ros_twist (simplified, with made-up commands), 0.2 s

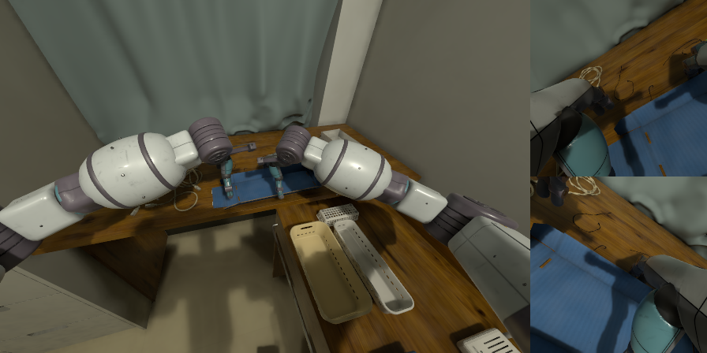R 756 -125 126, -6 0 -100, 99 12 -6, 119, tips 21 -36 136, 30 153 135, 6 154 137. L 738 57 185, 0 -1 -100, -98 -18 0, 119, tips 21 27 145, 30 -143 146, 6 -143 146. Base. Head -9 40. Camera 229 -13 611, 76 -11 -64, -15 -99 0

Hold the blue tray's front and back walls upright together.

right_twist: {linear: {x: 0.004, y: 0.002, z: 0.008}, angular: {x: 0.02, y: -0.02, z: 0.00}}
right_gripper: {position: 0.119}
right_thumb: {thumb_x: 0.000, thumb_y: 0.014, thumb_z: 0.006}
right_index: {index_x: 0.000, index_y: -0.006, index_z: 0.004}
right_middle: {middle_x: 0.000, middle_y: -0.009, middle_z: 0.006}
left_twist: {linear: {x: 0.000, y: 0.000, z: 0.000}, angular: {x: 0.00, y: 0.00, z: 0.00}}
left_gripper: {position: 0.119}
left_thumb: {thumb_x: 0.000, thumb_y: 0.000, thumb_z: 0.000}
left_index: {index_x: 0.000, index_y: 0.000, index_z: 0.000}
left_middle: {middle_x: 0.000, middle_y: 0.000, middle_z: 0.000}
cmd_vel: {linear: {x: 0.000, y: 0.000}, angular: {z: 0.00}}
head: {pan: 0.00, tilt: 0.00}
